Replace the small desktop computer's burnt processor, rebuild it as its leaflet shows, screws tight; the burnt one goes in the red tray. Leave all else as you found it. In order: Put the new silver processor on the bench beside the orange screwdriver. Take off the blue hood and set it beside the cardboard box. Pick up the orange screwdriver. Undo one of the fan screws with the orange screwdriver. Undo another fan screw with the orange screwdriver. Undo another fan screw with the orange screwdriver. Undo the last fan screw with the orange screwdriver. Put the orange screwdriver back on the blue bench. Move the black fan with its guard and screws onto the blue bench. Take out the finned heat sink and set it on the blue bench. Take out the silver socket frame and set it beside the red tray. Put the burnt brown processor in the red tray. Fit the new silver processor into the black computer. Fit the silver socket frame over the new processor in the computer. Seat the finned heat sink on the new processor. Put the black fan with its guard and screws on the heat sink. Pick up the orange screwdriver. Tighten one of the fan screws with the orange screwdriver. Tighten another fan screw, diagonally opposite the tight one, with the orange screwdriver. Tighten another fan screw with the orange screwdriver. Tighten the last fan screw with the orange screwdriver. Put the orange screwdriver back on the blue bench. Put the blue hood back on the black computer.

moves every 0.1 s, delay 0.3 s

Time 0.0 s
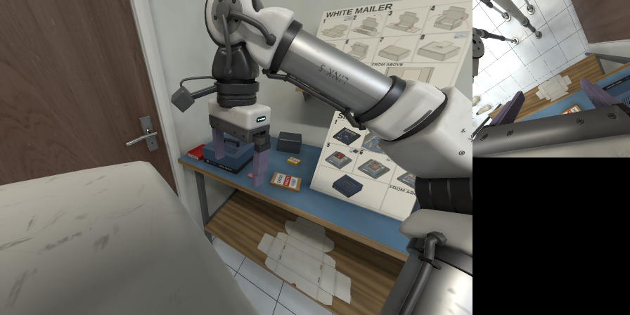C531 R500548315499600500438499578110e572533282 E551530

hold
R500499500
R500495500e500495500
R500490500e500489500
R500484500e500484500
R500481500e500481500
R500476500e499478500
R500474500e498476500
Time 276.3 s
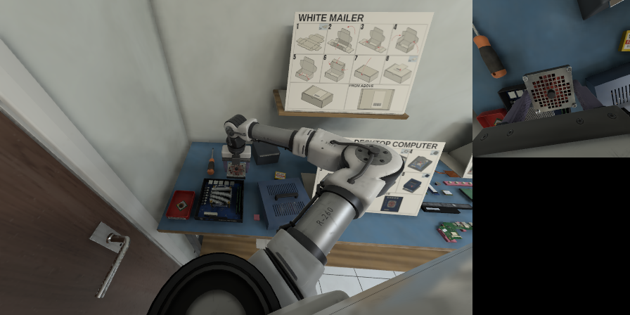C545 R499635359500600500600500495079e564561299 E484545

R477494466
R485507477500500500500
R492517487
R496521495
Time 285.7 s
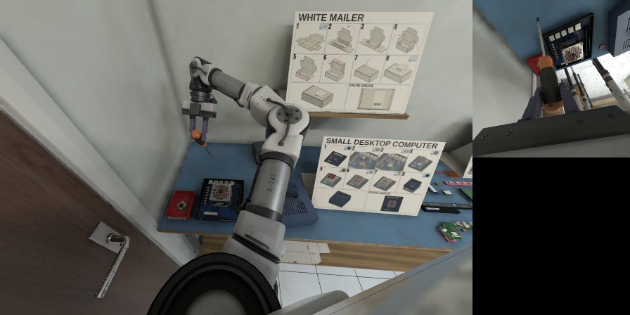C545 R465593363486584447597500475032e529554324 E484545

R496497496487513505500
R496499497488512506500
R496500497488512507500
R496501497488512507500
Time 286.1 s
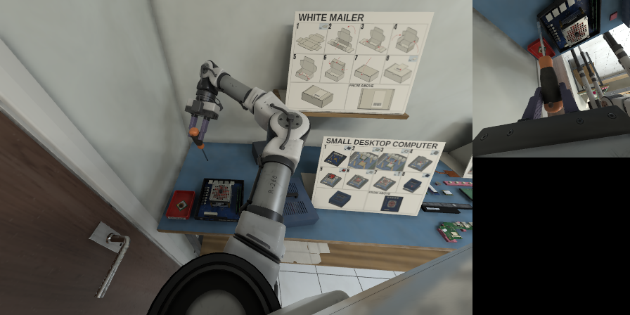C545 R463591361470571436591500458032e530558325 E484545

R497502498489512507500
R496505498490511507500
R497514498492509507500
R497523498494507506500
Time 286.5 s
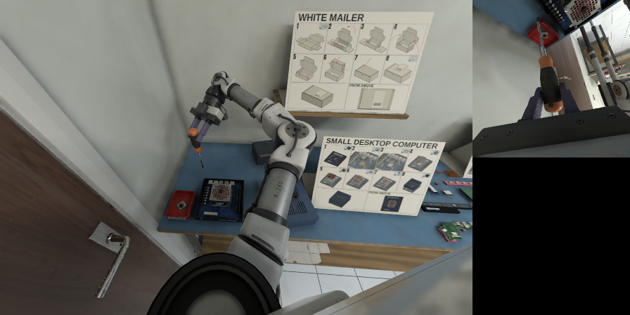C545 R462591360453555432582500443032e535564324 E484545

R498529498495506504500
R498530498496505504500
R498531498496505504500
R498530499496505504500
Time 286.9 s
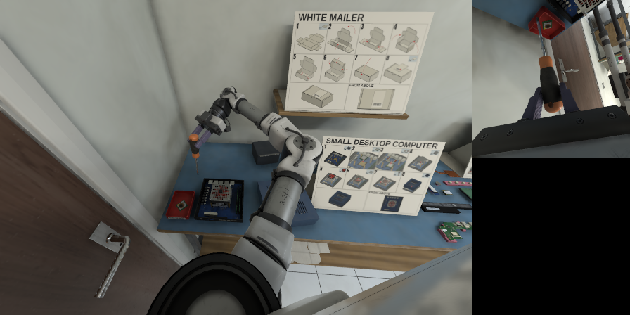C545 R460598359440543433574500433032e541573322 E484545

R499526499497504503500
R499520499498503502500
R499511499
hold
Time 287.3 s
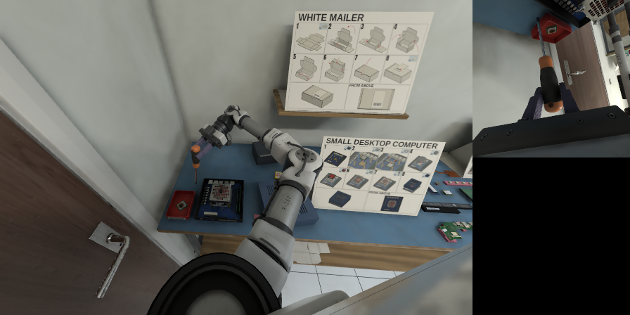C545 R459610358433536435569500428032e545583320 E484545

R500499500500500500500
hold
hold
hold
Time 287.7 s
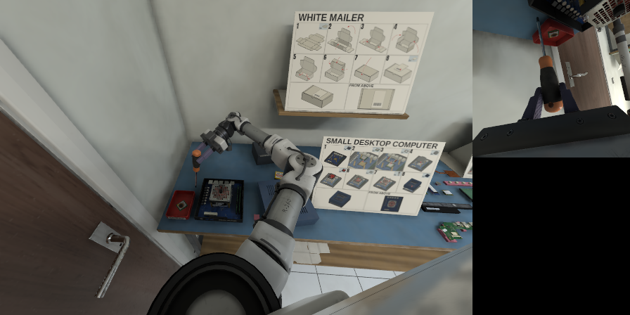C545 R459614358431534436568500427032e546587319 E484545

R500501500499500500505
R500503500
R500505500
R500505500
R500505500
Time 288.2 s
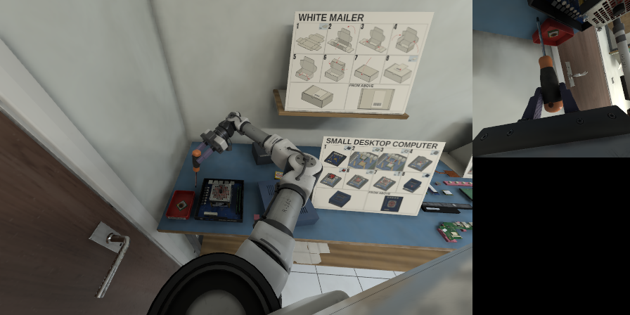C545 R459614358431533436568500427032e546587319 E484545

R500505500
R500506500
R500500500
hold
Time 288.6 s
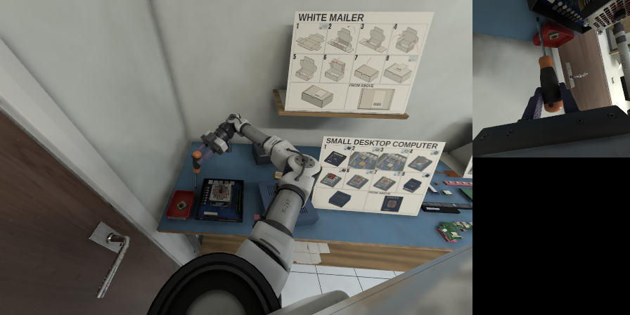C545 R459616358431533436568500427033e545588319 E484545

hold
hold
hold
hold
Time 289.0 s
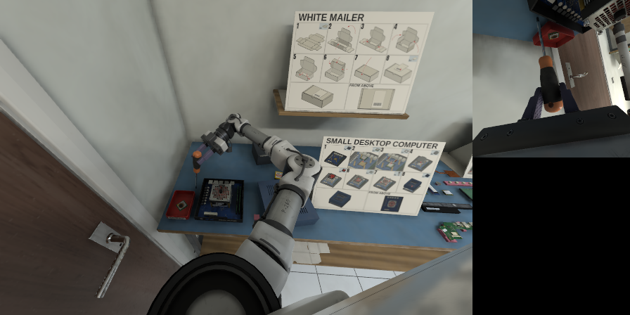C545 R459616358431533436568499427033e545588319 E484545

R503502502505500495500
R505503505510500490500
R507505507513500487505
R506505507514500486500
R506505506513500486500
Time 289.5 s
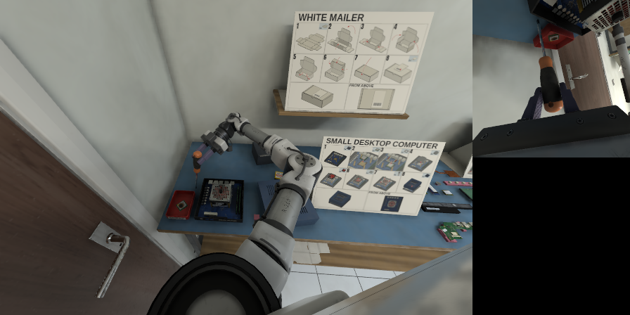C545 R460617358433538437568500427033e545587319 E484545

R506505506513500487500
R507505506512500487500
R507505507512500487505
R507505507513500486500
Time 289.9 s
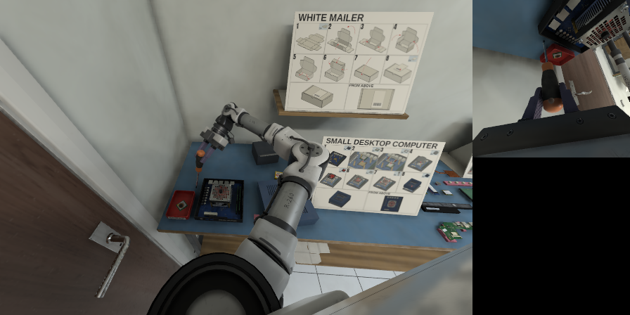C545 R462618361442561446568500427032e546576319 E484545

R506505506513500486500
R506505506513500487500
R507505506512500488500
R505503505508500492500
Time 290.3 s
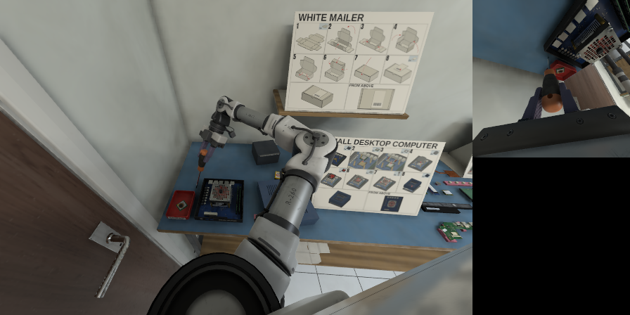C545 R465620364456580459568500427031e546567318 E484545

hold
hold
hold
hold
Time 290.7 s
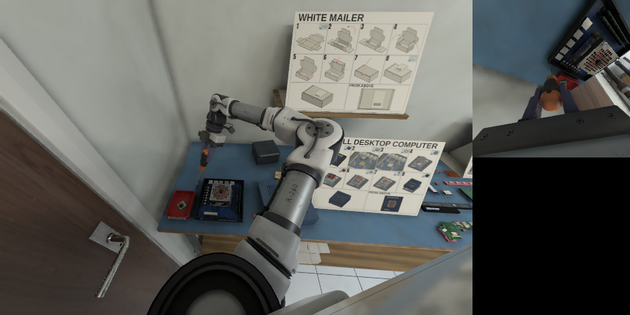C545 R468622366467589469568500427032e545558316 E484545

R501493498502493498490
R502484496504485496500
R503471493506474495500
R505462492507466495500
R506456492509460496500
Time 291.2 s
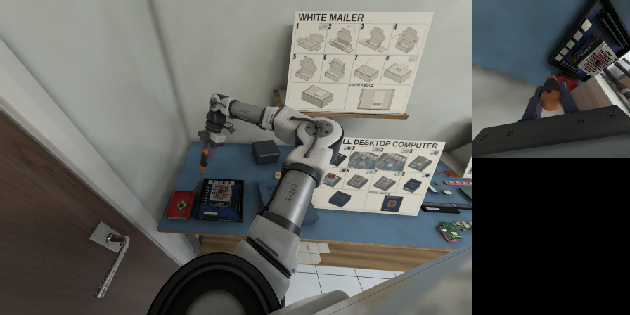C545 R468621366469590469571500429031e545557316 E484545

R507456491510458497500
R507462488510457499500
R507471486508457500500
R506483488506456501500
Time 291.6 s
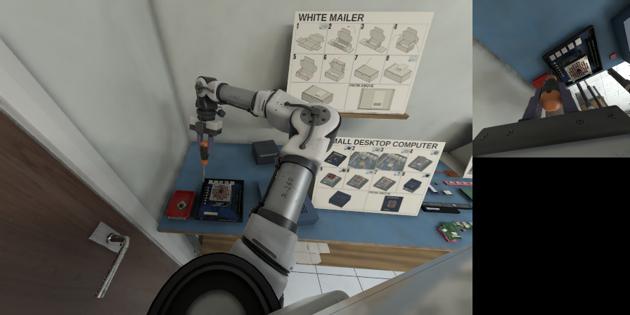C545 R470606363489595470595500468031e539549317 E484545

R505491491503456501500
R504496491502456501500
R504497491501455501500
R504498490501455501500
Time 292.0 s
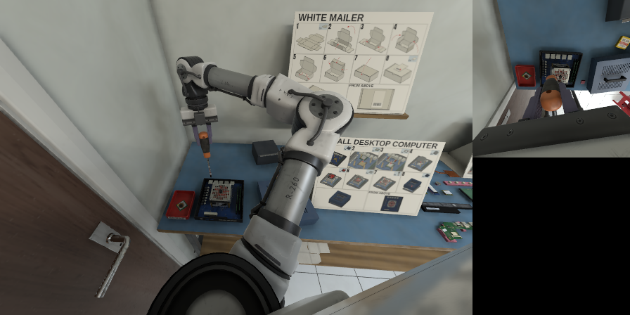C545 R472594358506598482595500530031e540543314 E484545

R504498490501456502500
R503500489500456502500
R503500488500456502500
R503500487499456502500e514502490
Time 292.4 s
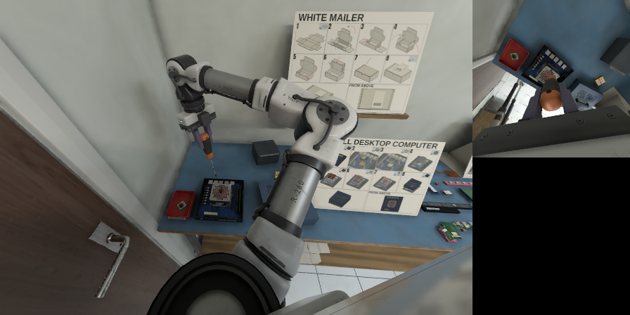C545 R474592354513599491558500582031e543546313 E484545

R503500487499456502500e514498488
R503500487499456502500e514506491
R502500487498455502500e514506491
R502501487497455502500e514503489
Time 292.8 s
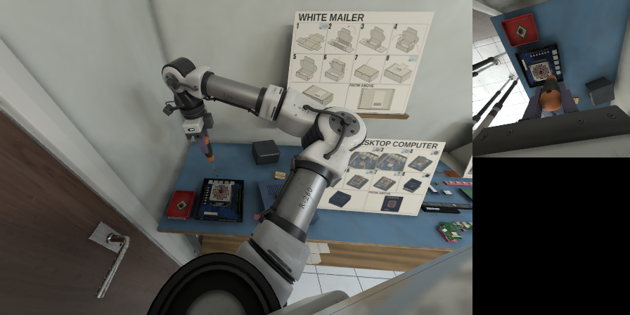C545 R475592349513599500497500600031e548549311 E484545

R502500487498456502500e513508492
R503500486498456502500e513505490
R503500487497455501500e511504491
R503500486497455500500e509504492
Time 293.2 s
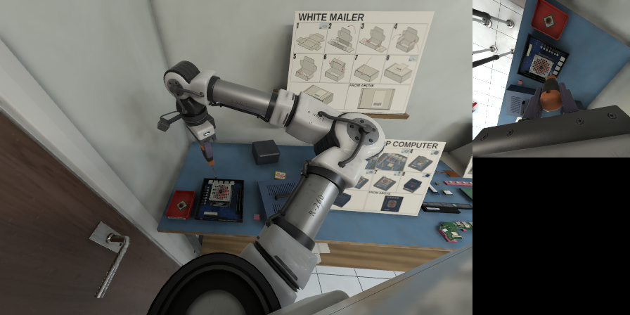C545 R476592343507600505438500578031e554550306 E484545

R502500486497456500500e509503492
R503500486497456500500e507500492
R503500485497455500500e507498491
R503501486497455499500e505504496
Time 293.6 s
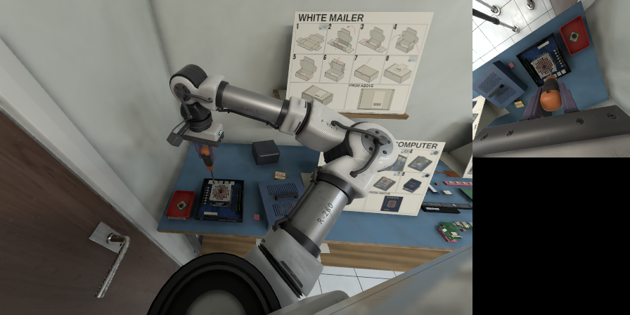C545 R477592338501600505403500525031e558553303 E484545

R503501488498458499500e504499495
R502503490498465499500e504500496
R502504491498473499500e503504499
R502509494499485499500
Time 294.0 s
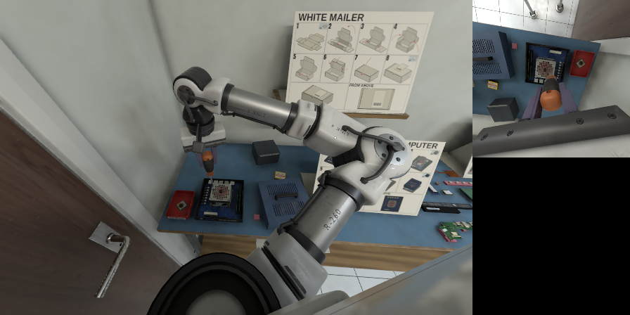C545 R479592332499600502408500461031e561553300 E484545

R501512498
R500509500500499500500
R500503500
hold
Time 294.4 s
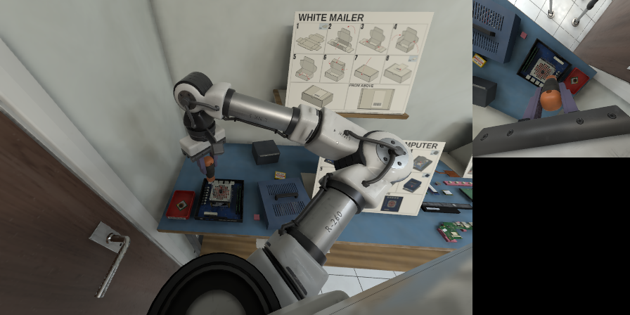C545 R479595328500600500430500429031e562555299 E484545

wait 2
R500501500
R499503500
R499505501
R499505501
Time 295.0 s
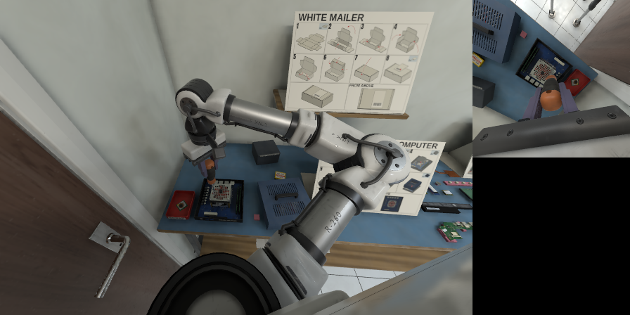C545 R480597328500600500431500428031e563556299 E484545

R498505501
R498505501
R499505501
R499505501
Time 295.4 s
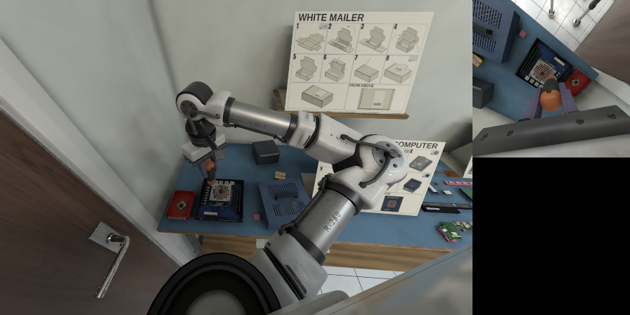C545 R479599328500600500430500428031e563557300 E484545

R499505501
R500500500
hold
R501500500
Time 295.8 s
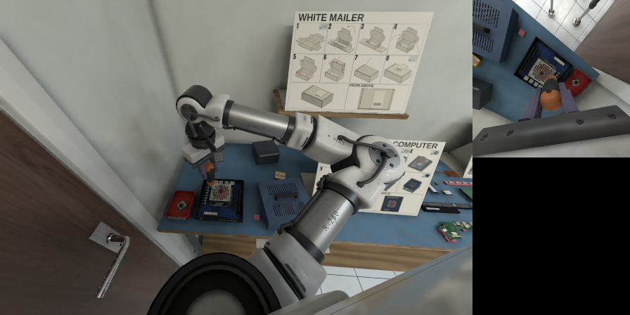C545 R479601329500600500430500428031e562558301 E484545

hold
hold
hold
R500494500
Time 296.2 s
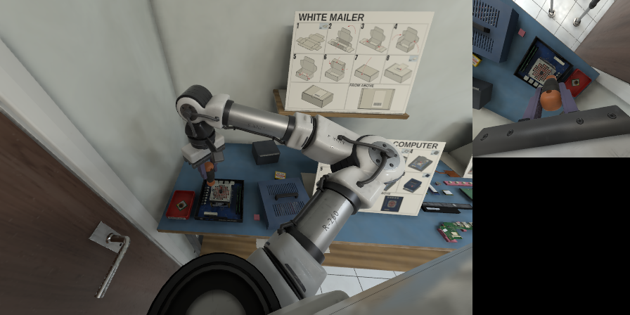C545 R479600328500600500430500428031e562558300 E484545

R499490500500499500500
R495491499500495500500
R492495499500490500500
R492498500500487500500
R494500500500488500500
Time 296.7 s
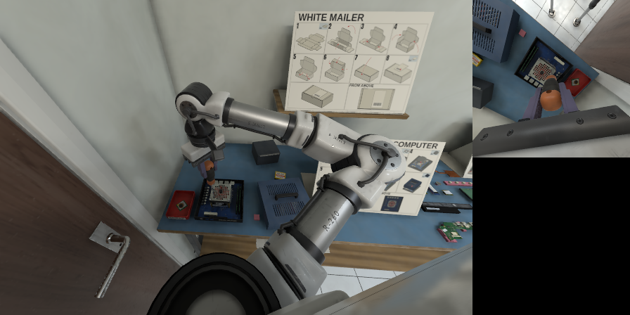C545 R479598329500600500431500428031e562557300 E484545

R497500499500493500500
R499500500500497500500
hold
R500500500
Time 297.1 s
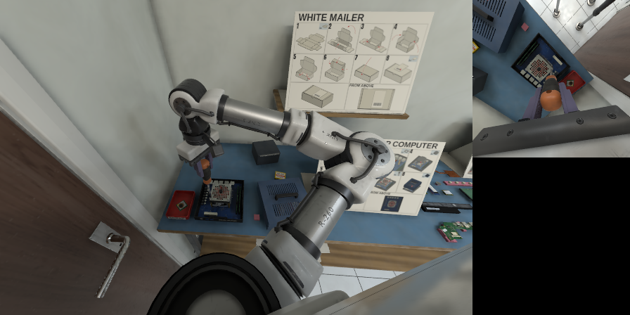C545 R476597328500600500443500418031e560558303 E484545

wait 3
R499500500
R499501499
R499503499
R500504500
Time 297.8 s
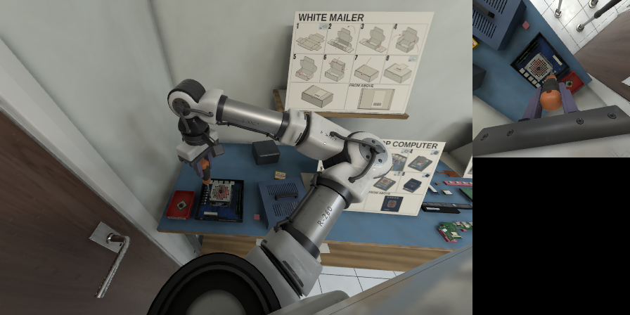C545 R475597328500600500445500416031e560558304 E484545

R500504500
R500503500
hold
hold
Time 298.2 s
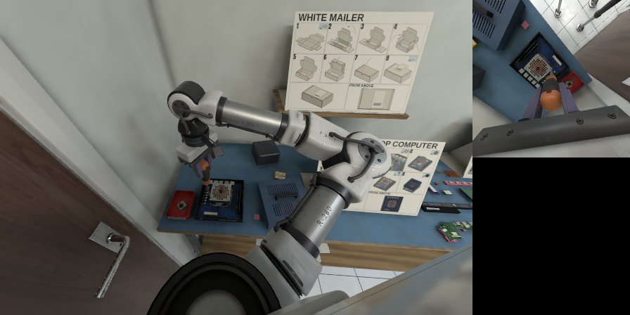C545 R475598328500600500445500416031e559559304 E484545

hold
R500502500500524500500
R499503500500549500500e501477490
R499502499500561500500
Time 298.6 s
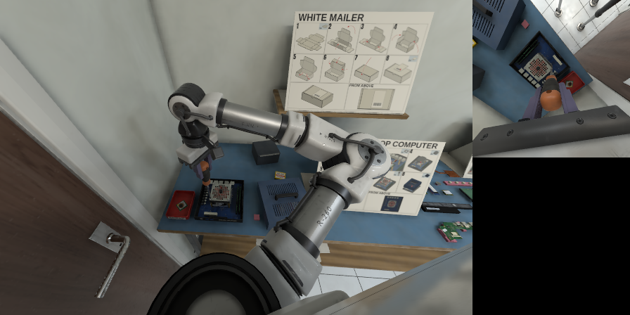C545 R475599328500600500445500416031e560559304 E484545

R499502499500561500500
R499502500500561500500e498483493
R499502500500561500500e499492497
R499502500500562500500e499499501
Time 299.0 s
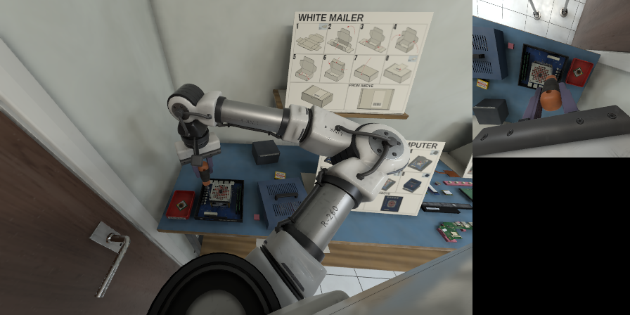C545 R475599328500600500405500468031e560552301 E484545

R499502500500562500500e499501502
R499502500500561500500e499500501
R499502501500561500500e500503502
R500502501500561500500e500502502
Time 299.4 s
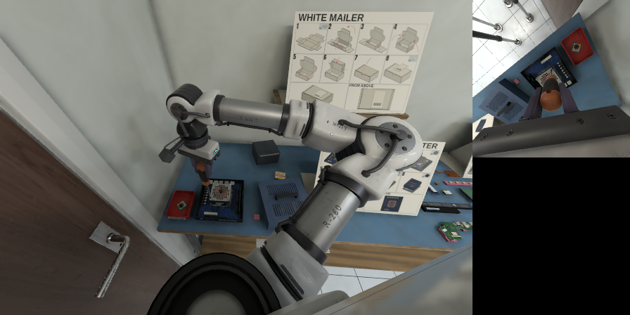C545 R474600328500600500415500553031e559547299 E484545

R500502501500557500500e500501501
R500502500500537500500
R500502500500515500500
hold
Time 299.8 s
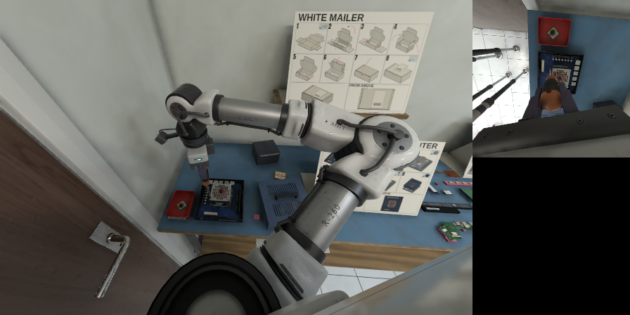C545 R474600328500600500486500599031e559547299 E484545

hold
R500502501500522500500e501507504
R500502501500546500500e500501501
R501502501500557500500e501501500
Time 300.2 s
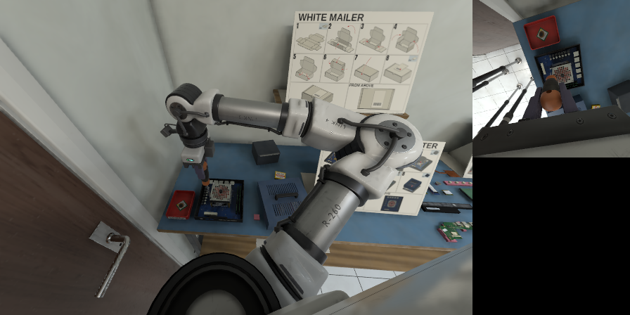C545 R474599329500600500509500600031e559546299 E484545

R501502501500557500500e501499499
R501502501500557500500e502502500
R501502501500557500500e501504501
R501502500500557500500e500501500
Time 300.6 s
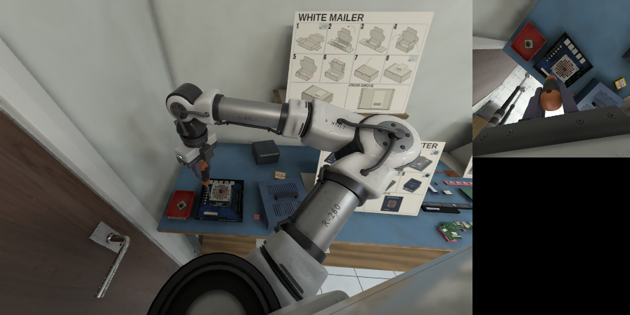C545 R474600329500600500566500575031e559547299 E484545

R501502500500558500500e501503501
R501502500500558500500e501498498
R501502500500557500500e502501499
R501502500500557500500e501499499
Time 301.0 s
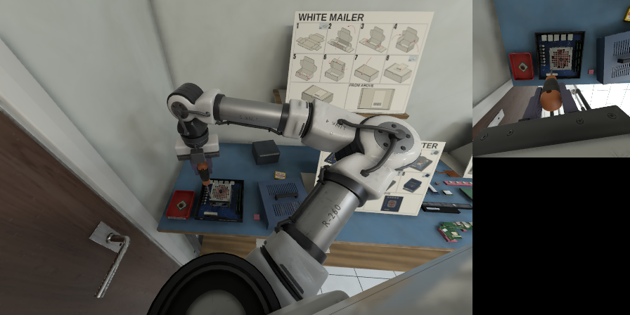C545 R474600329500600500600500503031e559547299 E484545

R501502499500558500500e501502500
R501502499500558500500
R500502499500553500500e499490495
R500502499500534500500
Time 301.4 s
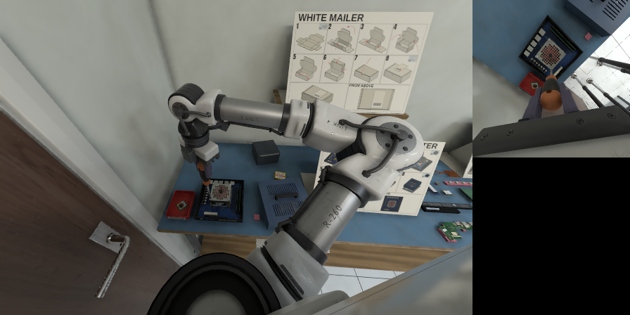C545 R475600329500600500570500428031e559547299 E484545

R500502500500514500500
hold
R500502500
hold
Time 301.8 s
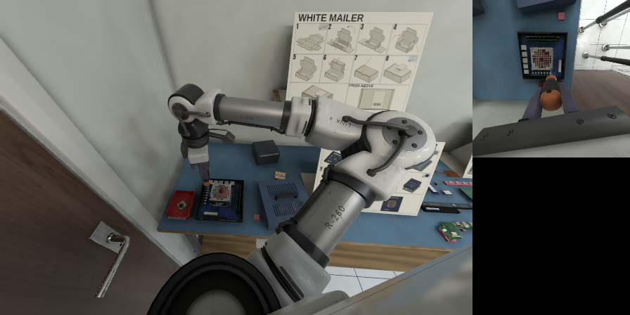C545 R475600329500600500516500401031e559544297 E484545

R500498500
R500495500499495500500e500504502
R500495501499475500500e501514508
R500497501500454500500e501524513
R499499501500443500500
R499500501500440499500
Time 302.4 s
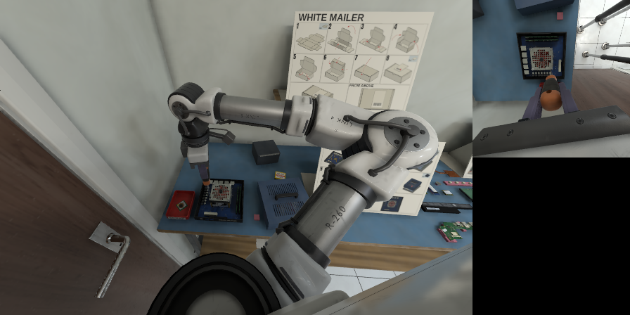C545 R475599329500600500517500401031e559543297 E484545

R499500501500440500500e499515508
R499500500500440500500e499509505
R499500500500441500500e498499501
R499500499500440500500e499499500
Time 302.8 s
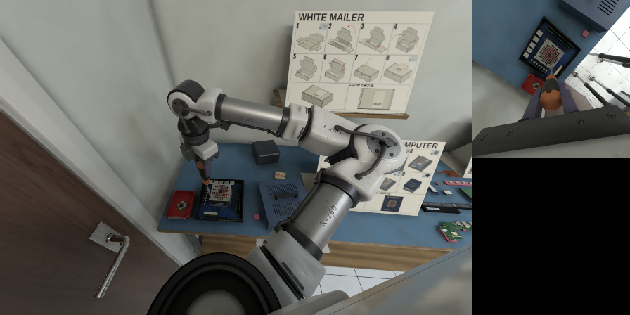C545 R475598329500600500579500439031e559554302 E484545

R499500499499440500500e499499500
R499500499499440500500e499498500
R500500500500440500500e499501501
R500500499500440500500e500498499
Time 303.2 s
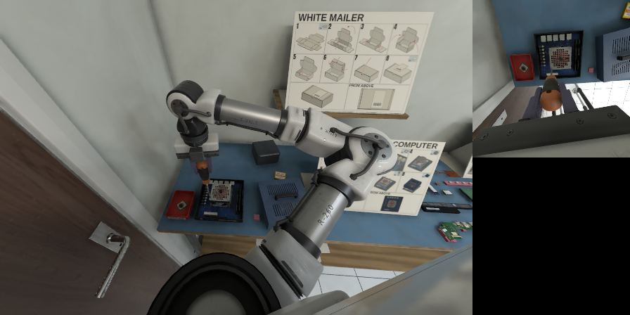C545 R474598329500600500598500521031e559555303 E484545

R500500499500440500500e500501500
R500499499500440500500e500498499
R500499499500440500500e500499499
R501500499499441499500e500499500
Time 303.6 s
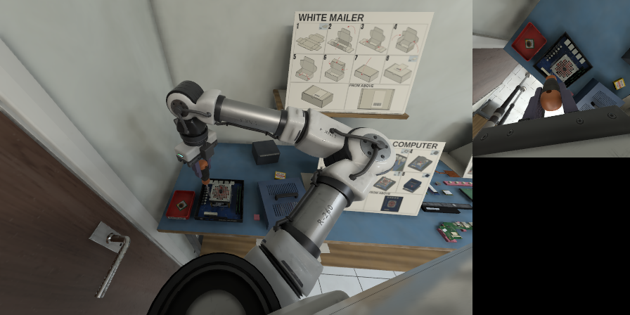C545 R474598329500600500547500588031e559555303 E484545

R501500499499440499500e500499500
R500500499499440500500e500503501
R501500499500440500500e501499498
R501500500500440500500e501501499
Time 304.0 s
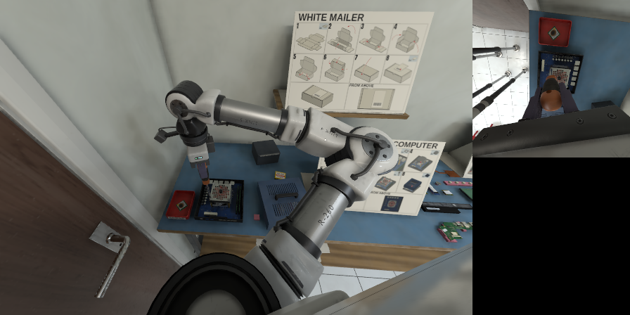C545 R474598328500600500464500593031e559555303 E484545

R501499500500440500500e501500499
R501500500499444500500e500501500
R501504500499464499500
R500507500500490499500
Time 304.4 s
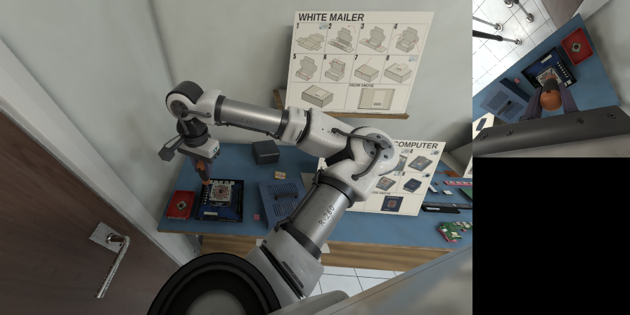C545 R475598328500600500406500533031e559555303 E484545

R499506500500522500500e501490495
R500503500500546500500e501477489
R499502499501558500500
R499502500500560500500e498485494
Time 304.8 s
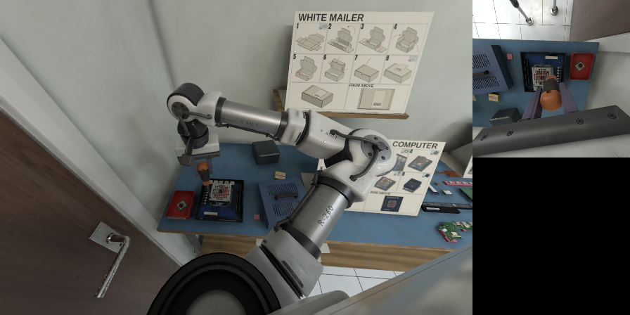C545 R475599328500600500402500482031e559556303 E484545

R499502500500561500500e498492497
R499502501500561500500e499500501
R499502500500561500500e499500501
R500502501500561500500e499499500
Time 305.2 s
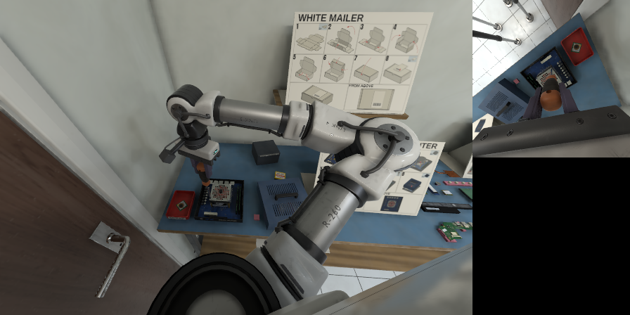C545 R474600328500600500415500552031e559548299 E484545

R500502501500561500500e500501501
R500502501500561500500e500503502
R500502501500561500500e500502502
R501502501500561500500e501503501
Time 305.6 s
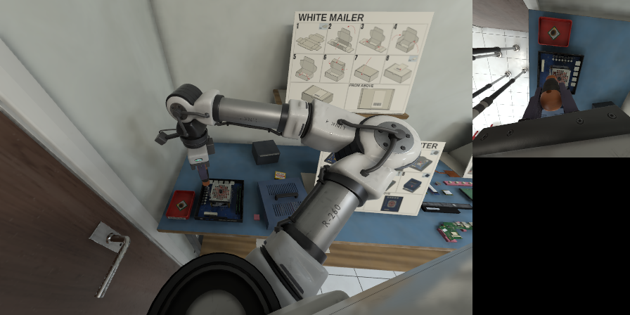C545 R474600328500600500485500599031e559547299 E484545

R501502500500561500500e500499499
R501502500500561500500e500501500
R501502500500561500500e500498499
R501502500500561500500e501501500
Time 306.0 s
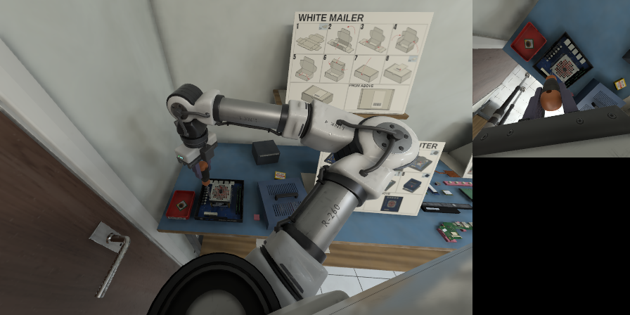C545 R474600329500600500565500576031e559548300 E484545

R501502500500561500500e500501500
R501502500500561500500e501500499
R501502500500561500500e501501500
R501502499500561500500e500497498
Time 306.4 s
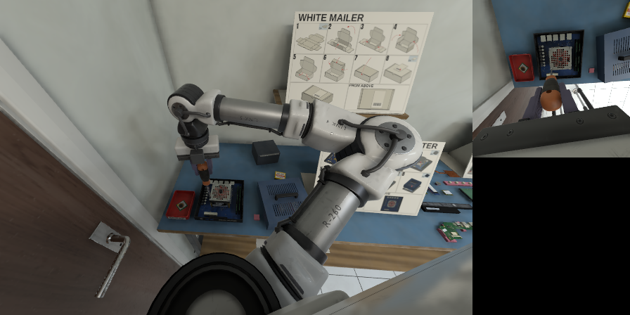C545 R475600329500600500600500499031e559547299 E484545

R501502499500561500500e500493496
R500502499500557500500
R500502499500537500500
hold
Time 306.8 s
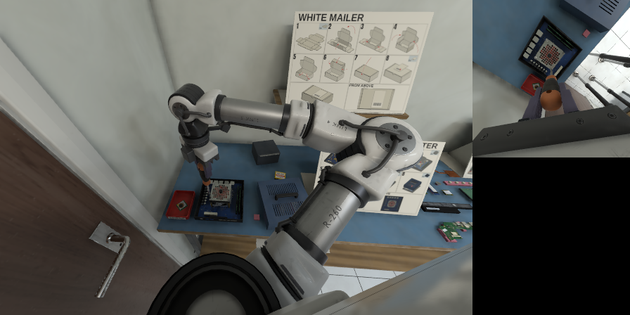C545 R475600329500600500564500423031e559547298 E484545

R500502500
hold
hold
R500498500
